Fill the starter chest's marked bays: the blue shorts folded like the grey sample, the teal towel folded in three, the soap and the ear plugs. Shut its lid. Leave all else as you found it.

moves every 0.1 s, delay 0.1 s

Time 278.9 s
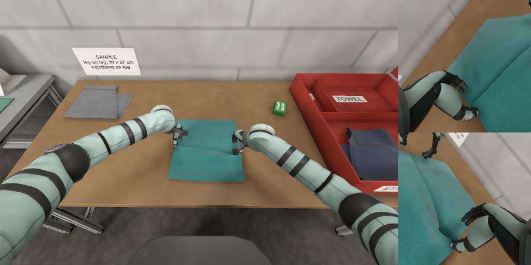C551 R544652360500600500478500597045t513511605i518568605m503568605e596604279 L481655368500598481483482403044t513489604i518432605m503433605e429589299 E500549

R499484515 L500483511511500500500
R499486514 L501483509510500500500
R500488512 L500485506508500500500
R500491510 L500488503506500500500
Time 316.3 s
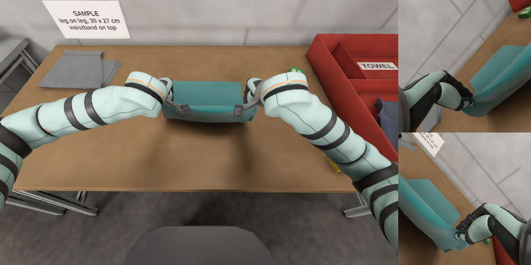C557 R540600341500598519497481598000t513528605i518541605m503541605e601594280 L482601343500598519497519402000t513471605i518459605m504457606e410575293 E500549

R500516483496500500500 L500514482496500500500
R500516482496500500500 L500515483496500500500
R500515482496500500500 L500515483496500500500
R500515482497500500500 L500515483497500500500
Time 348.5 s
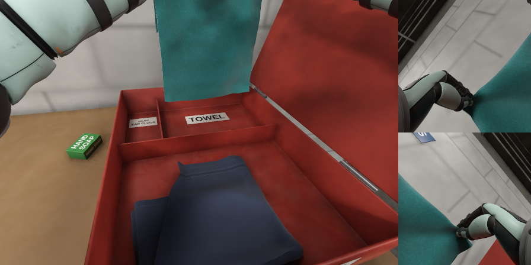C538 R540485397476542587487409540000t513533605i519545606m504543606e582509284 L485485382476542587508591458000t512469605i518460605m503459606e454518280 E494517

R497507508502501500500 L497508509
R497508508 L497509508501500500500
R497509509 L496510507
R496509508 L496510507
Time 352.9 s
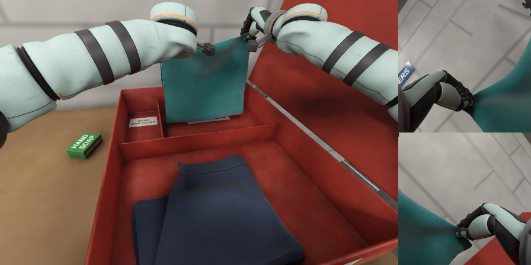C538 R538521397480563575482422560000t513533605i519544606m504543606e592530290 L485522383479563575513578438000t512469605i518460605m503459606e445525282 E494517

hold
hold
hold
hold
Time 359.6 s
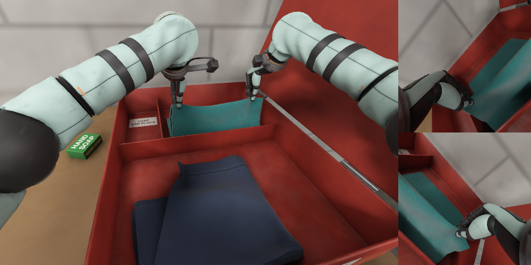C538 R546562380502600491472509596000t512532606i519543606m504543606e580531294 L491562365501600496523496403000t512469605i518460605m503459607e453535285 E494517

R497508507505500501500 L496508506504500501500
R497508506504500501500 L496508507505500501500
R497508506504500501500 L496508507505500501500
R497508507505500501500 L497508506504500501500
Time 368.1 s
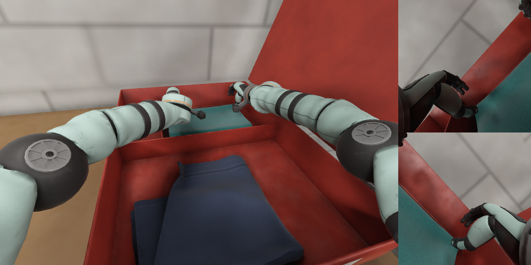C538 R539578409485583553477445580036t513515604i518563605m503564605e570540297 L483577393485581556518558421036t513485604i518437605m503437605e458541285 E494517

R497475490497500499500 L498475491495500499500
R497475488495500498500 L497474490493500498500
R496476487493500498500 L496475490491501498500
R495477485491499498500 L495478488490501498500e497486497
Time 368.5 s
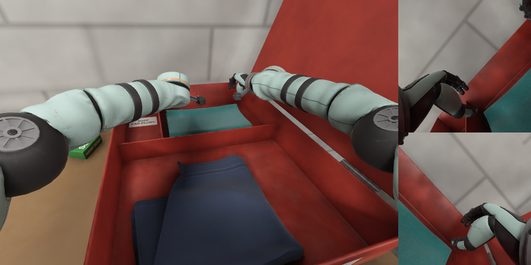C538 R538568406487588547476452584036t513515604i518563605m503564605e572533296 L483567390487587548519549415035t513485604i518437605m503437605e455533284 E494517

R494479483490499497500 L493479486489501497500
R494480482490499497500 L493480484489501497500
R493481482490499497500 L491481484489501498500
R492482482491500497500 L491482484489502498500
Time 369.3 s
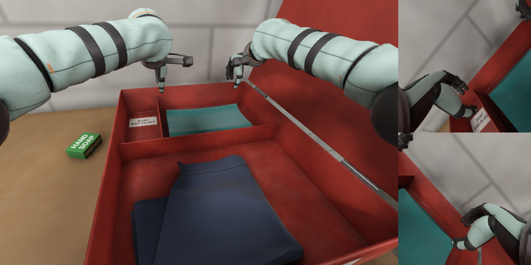C538 R532553392495598519470481593036t513515604i518563605m503564605e569522293 L477552377496598517516518403035t513485604i518437605m503437605e446522281 E494517

R486484478491499497500 L485485482490502498500
R487485480492499498500 L486487483490502498500
R488488482494499498500 L489490485492502498500
R492492485495499498500 L491492489494501498500
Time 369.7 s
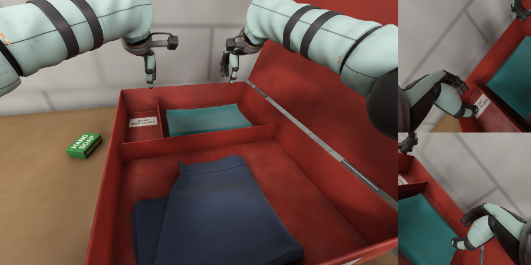C538 R527548385497600508468492594036t513515604i518563605m503564605e565519292 L472548371499600505514505401035t513485604i518437605m503437605e442519280 E494517

R494494489496499499500 L494494491496501499500
R497496493 L497496494
L498498497499500500500
hold
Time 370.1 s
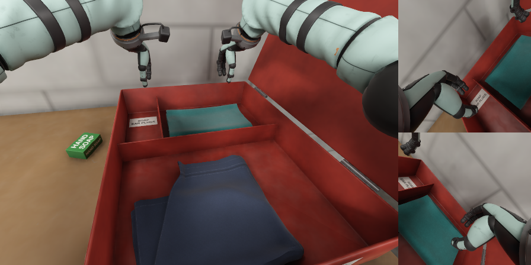C538 R525546381499600503467496594036t513515604i518563605m503564605e563517291 L470546369500600500512500401035t513485604i518437605m503437605e440518279 E494517

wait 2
L500498497
hold
R501500496
hold
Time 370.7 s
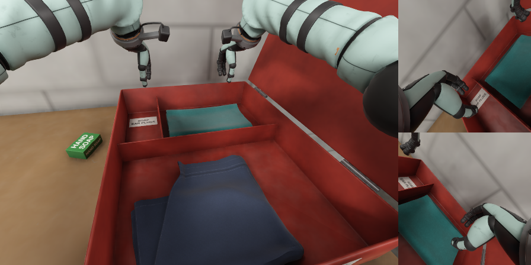C538 R525546381499600503467496594036t513515604i518563605m503564605e564517291 L470546369500600499513499401035t513485604i518437605m503437605e440518279 E494517

hold
hold
E509507
E532524
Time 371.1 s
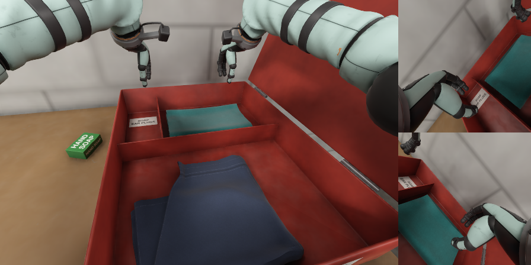C538 R526546381499600503468496595036t513515604i518563605m503564605e564517291 L471546369500600499512499401035t513485604i518437605m503437605e441518280 E495517

E560545
E579559
E578559
E556542
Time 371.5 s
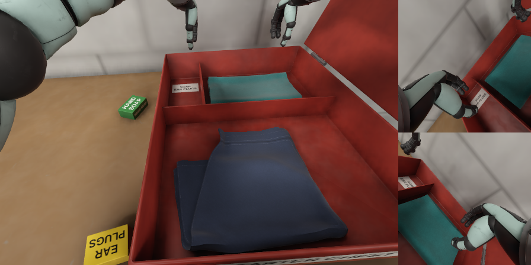C550 R567543372500600504494496600036t513515604i518563605m503564605e580513275 L510542375500600499485499401035t513485604i518437605m503437605e458514298 E511530

hold
hold
hold
hold
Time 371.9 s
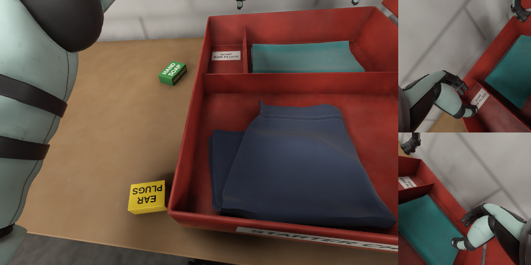C554 R582541367500600504504496600036t513515604i518563605m503564605e584512269 L525541375500600499475499403035t513485604i518437605m503437605e465513303 E517534

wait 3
Lt500503501i500495500m500498500
Lt500517501i500480498m500487500
Lt500533495i500468494m500473497
Lt499538487i500464488m500460489
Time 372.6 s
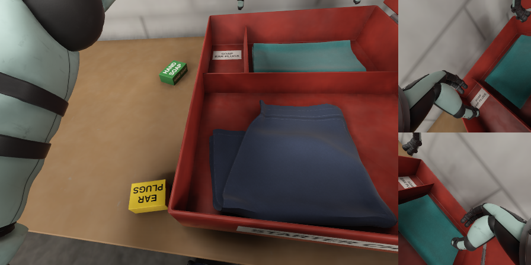C554 R582541367500600504504496600036t513515604i518563605m503564605e584512269 L525541375500600499475499403066t513500605i518419604m503424605e465513303 E517534

Lt498530485i500472486m500465486
Lt498517487i500483489
Lt501507493
Lt502503497i500497498
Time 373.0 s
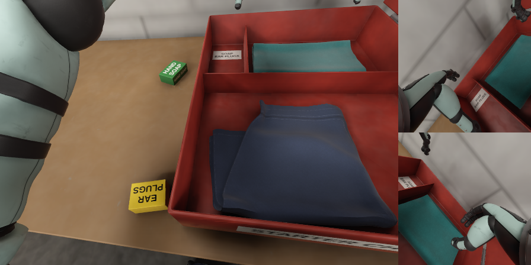C554 R582541367500600504504496600036t513515604i518563605m503564605e584512269 L525541375500600499475499403081t511529591i518392591m503391592e465513303 E517534

Lt502500501i500501501m501502502
L494499498t501496504i500507506m501505504
L487499499500501500500t500491507i500510508m500506504
L480500500500503500500t500496503i500505504m500506504
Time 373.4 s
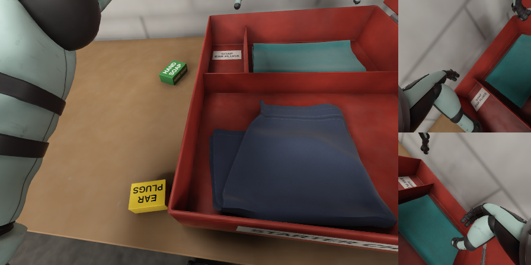C554 R582542367500600504504496600036t513515604i518563605m503564605e584512269 L523541375500600499475499403081t513527593i518396595m504394595e462513304 E517534

L474501500500504500500i500505503m500505504
L470502500500504500500t500501500m500504504e471501505
L469503501500504500500t500499501m500503502e472502504
L469504501500504500500t500497502e475504502
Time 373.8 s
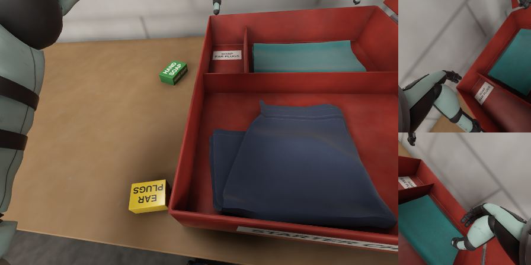C554 R582542367500600504504496600036t513515604i518563605m503564605e584512269 L511543376500600500469500405081t513525595i518400597m504399599e448513305 E517534

L470505500499504500500i500499500
L470506500499504500500t500494503i500504502m500503501
L471506500500504500500t500498501i500500501m500499500
L470507500500504500500t499500500m500499500
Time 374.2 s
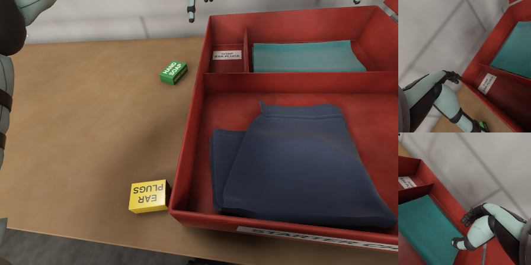C554 R582542367500600504504496600036t513515604i518563605m503564605e584512269 L498546377500600500463500407081t513520598i518402599m504401600e435515305 E517534

L468509501499504500500i500498499
L467512501499504500500t500501500
L468514500500504500500
L471515500500504500500
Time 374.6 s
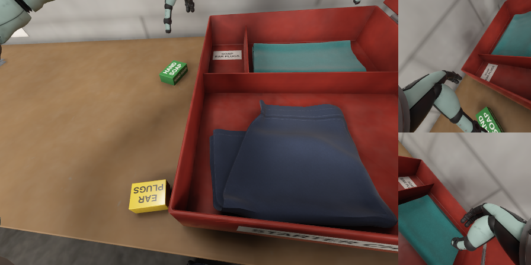C554 R582542367500600504504496600036t513515604i518563605m503564605e585512269 L483552378500600500457500410081t513521598i518400598m504400599e422519303 E517534

L475517500500504500500
L483519500500503501500
L490521499500503501500
L495523499
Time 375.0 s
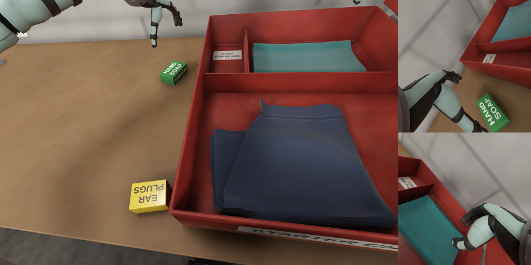C554 R582541367500600504504496600036t513515604i518563605m503564605e585512269 L475561378499600500452500412081t513521598i518400598m504400599e416524302 E517534

L497526499
L499526498e501509503
L499523498
L500517498
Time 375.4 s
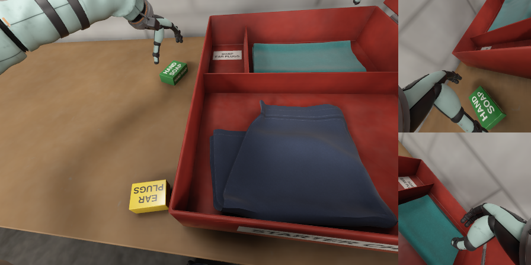C554 R582542367500600504504496600036t513515604i518563605m503564605e585513269 L474573378499600500452500412081t513521598i518400598m504400599e414528302 E517534

L500513499
L501507499
hold
hold
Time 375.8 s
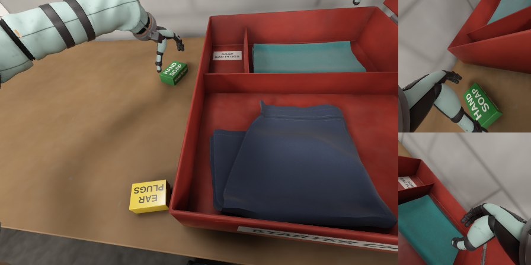C554 R582542367500600504504496600036t513515604i518563605m503564605e585513269 L474577378500600500452500412081t513521598i518400598m504400599e414530302 E517534

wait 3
L501498499
L503498500
hold
hold
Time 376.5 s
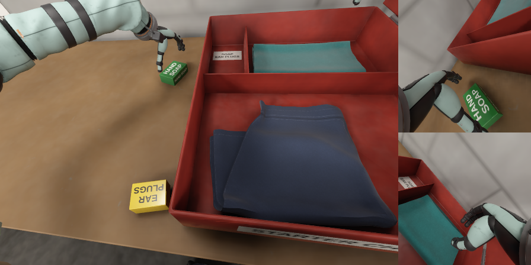C554 R582542367500600504504496600036t513515604i518563605m503564605e584513269 L475577379499600500452499412081t513521598i518400598m504400599e415530303 E517534

hold
L500505498
L500512498
L500514498
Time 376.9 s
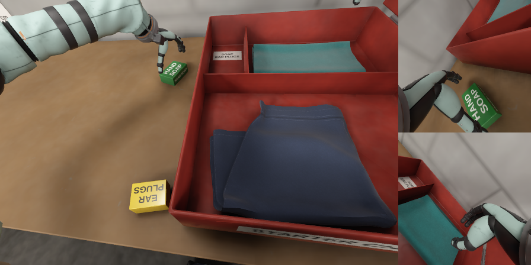C554 R582542367500600504504496600036t513515604i518563605m503564605e585513269 L475580379499600500452499412081t513521598i518400598m504400599e414531303 E517534

L499514498
L499514498
L500513498
L500508498
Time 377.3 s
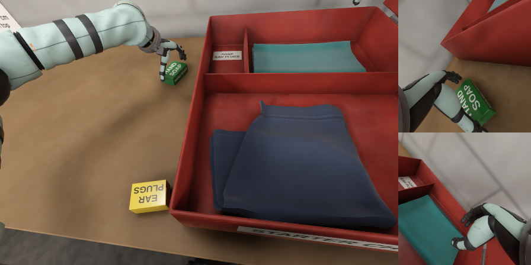C554 R582542367500600504504496600036t513515604i518563605m503564605e585513269 L474587378499600500452499412081t513521598i518400598m504400599e414534303 E517534

hold
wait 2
Lt500495502i500505503m500506503
L500498499
Lt500495502i500505503m500505503
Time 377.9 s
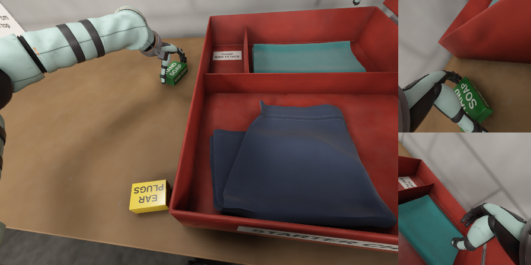C554 R582542367500600504504496600036t513515604i518563605m503564605e585513269 L474588378499600500452500412081t513519598i518402599m504402601e414534303 E517534

Li500505503m500504503
Lt500499501i500504503m500504503
Li500505503m500505503
Lt500498501i500506502m500506501
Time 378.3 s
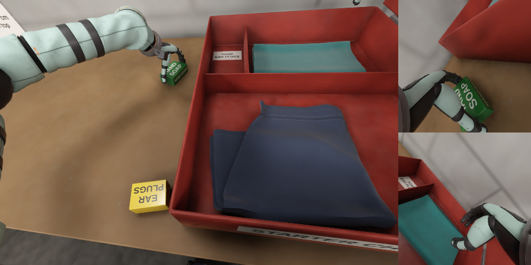C554 R582542367500600504504496600036t513515604i518563605m503564605e585513269 L474588378499600500452500412081t513516600i518407603m504408604e414534303 E517534

Lt500497502i500502501m500506500
Lt500496503m500505500
Lt500496502m500505500
Lt500499500m500506500
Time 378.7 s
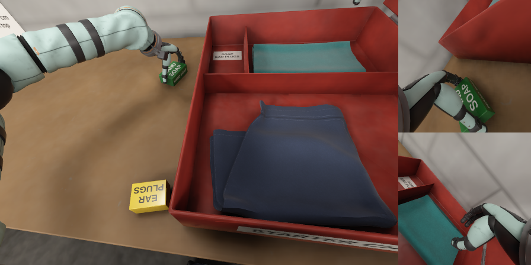C554 R582542367500600504504496600036t513515604i518563605m503564605e585513269 L474588378499600500452500412081t513514602i518409604m504414605e414534303 E517534

Lt500495502i500503501m500501500
Lt500489503i500507502m500502500
Lt500483505i500509503m500504501
Lt500483504i500508502m500506500
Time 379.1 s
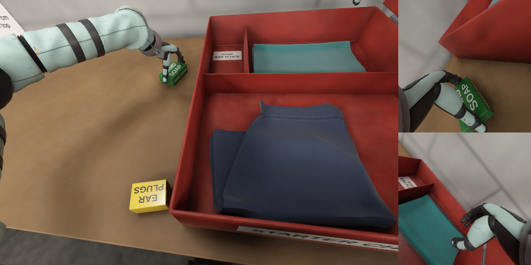C554 R582542367500600504504496600036t513515604i518563605m503564605e585513269 L474588379499600500452499412081t512511603i518411604m504415605e414534303 E517534

Lm500507501
R500499498 Li499508502
hold
hold
L501493499
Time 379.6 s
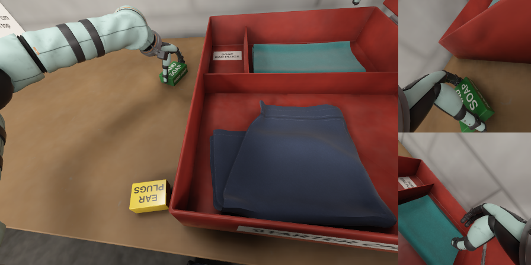C554 R582542367500600504504496600036t513515604i518563605m503564605e584513269 L474588379499600500452499412081t513511603i517413604m504415605e414534303 E517534

L501486499
L500478499
L500472498
L500470498
